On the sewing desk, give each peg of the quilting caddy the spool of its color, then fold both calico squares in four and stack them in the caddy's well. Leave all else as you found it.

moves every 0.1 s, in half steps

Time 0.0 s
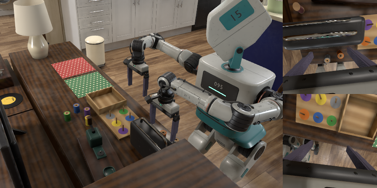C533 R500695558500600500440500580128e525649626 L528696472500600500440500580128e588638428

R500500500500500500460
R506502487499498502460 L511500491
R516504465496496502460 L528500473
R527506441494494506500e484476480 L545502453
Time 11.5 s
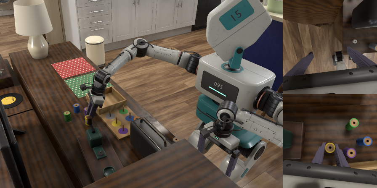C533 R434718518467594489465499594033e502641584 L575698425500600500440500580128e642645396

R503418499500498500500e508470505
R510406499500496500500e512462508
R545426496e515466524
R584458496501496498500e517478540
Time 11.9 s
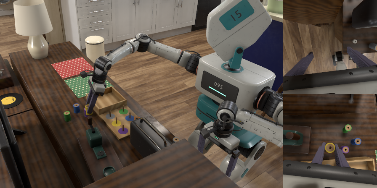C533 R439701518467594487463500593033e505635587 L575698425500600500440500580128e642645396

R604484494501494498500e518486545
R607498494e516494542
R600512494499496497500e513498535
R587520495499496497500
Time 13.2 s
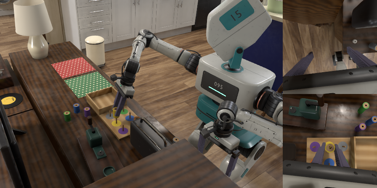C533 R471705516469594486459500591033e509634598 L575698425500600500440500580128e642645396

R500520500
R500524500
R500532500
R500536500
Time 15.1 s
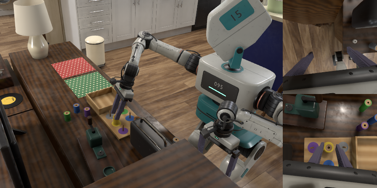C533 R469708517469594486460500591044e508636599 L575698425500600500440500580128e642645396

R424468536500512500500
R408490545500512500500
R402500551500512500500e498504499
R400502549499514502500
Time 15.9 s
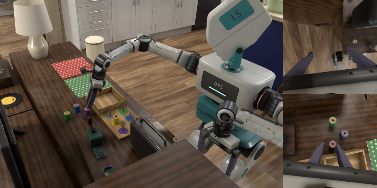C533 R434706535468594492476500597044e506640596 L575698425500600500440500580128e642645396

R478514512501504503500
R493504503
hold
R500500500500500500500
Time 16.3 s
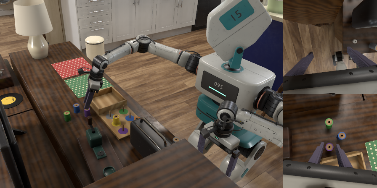C533 R430708537466594493478500598044e506640595 L575698425500600500440500580128e642645396

hold
hold
R501514498500500500512
R499530497e498504496
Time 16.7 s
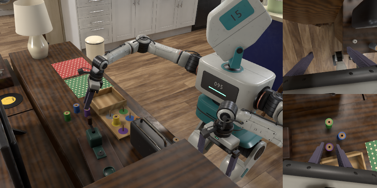C533 R430710537467594492478500598044e505641595 L575698425500600500440500580128e642645396

R500542500e496506495
R500544500
R500538500
R500530500
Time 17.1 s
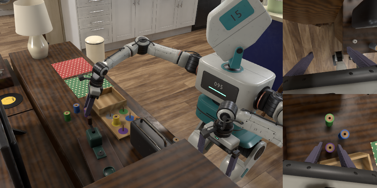C533 R430718537467594493478500598056e505643594 L575698425500600500440500580128e642645396

R500516500
R500504500
R500500500
hold
R500500500500500500471
hold
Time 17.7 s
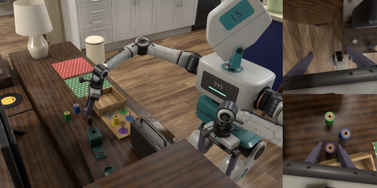C533 R430721537467594492478500598056e505644594 L575698425500600500440500580128e642645396

hold
hold
hold
hold
R500496500
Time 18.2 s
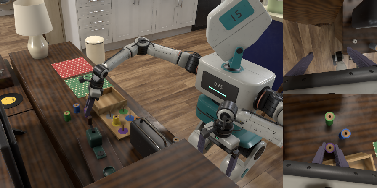C533 R430721537467594492478500598032e505644594 L575698425500600500440500580128e642645396

R500474500
R500446500500498500500
R502416497500490500500
R510406492500480500500e511470509
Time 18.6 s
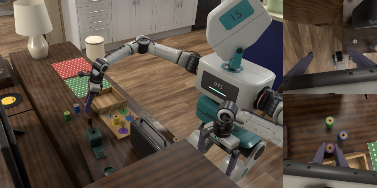C533 R430710536467594491475500597032e506641595 L575698425500600500440500580128e642645396

R539426473500472500500e511472512
R571458451501466498500
R586484439501466498500
R591496435500466500500
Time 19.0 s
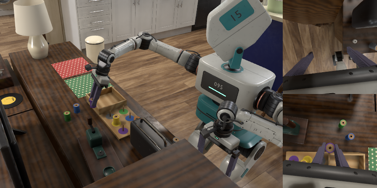C533 R440699529469594485456500590032e508637598 L575698425500600500440500580128e642645396

R595502436500466500500e504492505
R595500436499466497500
R593500435499468497500
R591504438499468497500
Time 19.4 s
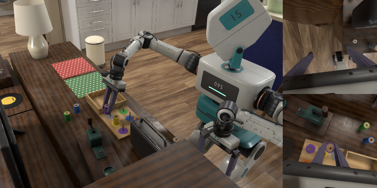C533 R463699513474594477433500574032e508636598 L575698425500600500440500580128e642645396

R583510442498470499500e497492483
R573516450498472499500
R556522462500478500500
R539526473500482500500
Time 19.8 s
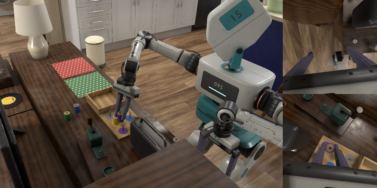C533 R479702502480594473419500559032e507635594 L575698425500600500440500580128e642646396

R520516484
hold
hold
R499500502
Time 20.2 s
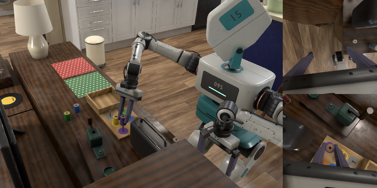C533 R482704500481594471417500555032e507635594 L575698425500600500440500580128e642645396

hold
hold
R500508500
R499516502
R499522502
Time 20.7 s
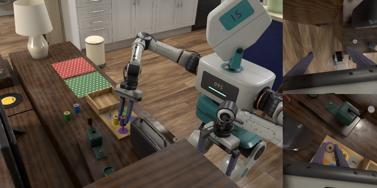C533 R481706500481594471417500555032e506636594 L575698425500600500440500580128e642646396

R500524500
R500530500
R500536500
R500536500e497506498
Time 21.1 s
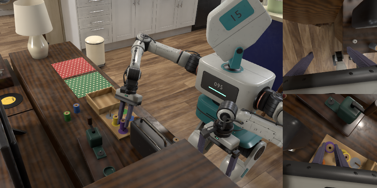C533 R481712500481594471417500555032e506639593 L575698425500600500440500580128e642646396

R500530500
R500516500
hold
hold
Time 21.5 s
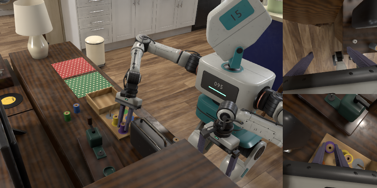C533 R481716500481594471417500555032e505639593 L575698425500600500440500580128e642645396

R500500500
R500500500500500500512
hold
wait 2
R500496500
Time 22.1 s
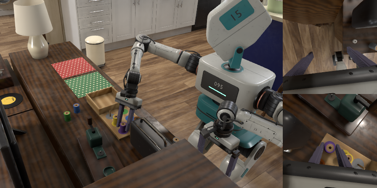C533 R481716500481594471417500555044e505639593 L575698425500600500440500580128e642645396

R500476500
R503452502
R523442513500498500500
R548446522
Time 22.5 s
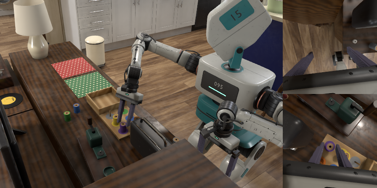C533 R484708502481594471416500555044e507637595 L575698425500600500440500580128e642645396

R572468533501498498500e518490538
R589490539501498498500e520496542
R600500530500496500500e516496530
R604500513e506492506
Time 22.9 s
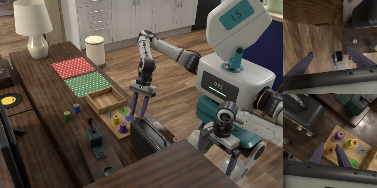C533 R502704508481594471415500553044e511636603 L575698425500600500440500580128e642645396

R600500487501498498500e494476470
R595502462502496497500e485460432
R586502439e483452402
R577502426501496498500e487454386
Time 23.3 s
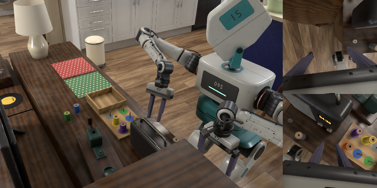C533 R522704501482594471414499552044e508628590 L575698425500600500440500580128e642645396

R573502419e495460380
R570502419498498499500e506466382
R567506427498498499500e512476391
R565514437498496499500e514486402
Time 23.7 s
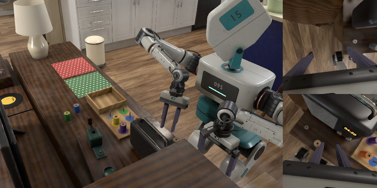C533 R535704486482594471414499551044e509620564 L575698425500600500440500580128e642645396

R554522454e512496424
R541522474498498499500e510500449
R521514490
R507504497
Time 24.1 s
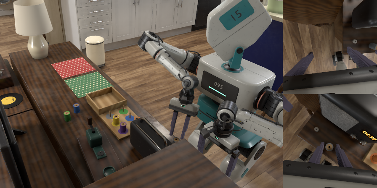C533 R546708478483594471413500549044e511619551 L575698425500600500440500580128e642645396

hold
hold
R500514500500500500513
R500530500
